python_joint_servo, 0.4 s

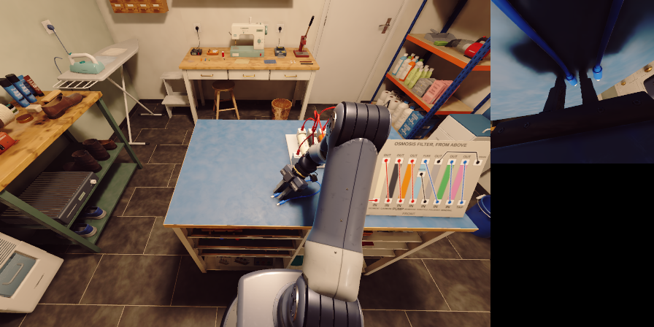R joints 13 54 84 32 71 -147, 470 21 16, -26 57 -78, -90 -43 -1, 25. Torso joints 517. Base. Camera 21 154 692, 68 1 -74, 2 -100 0
arm.servo_j([0.224, 0.942, 1.469, 0.557, 1.237, -2.568])
arm.gripper.move(0.025)
torso.move(0.517)
base.move(0.000, 0.000, 0.000)

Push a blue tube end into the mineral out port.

arm.servo_j([0.224, 0.942, 1.466, 0.557, 1.240, -2.566])
arm.gripper.move(0.000)
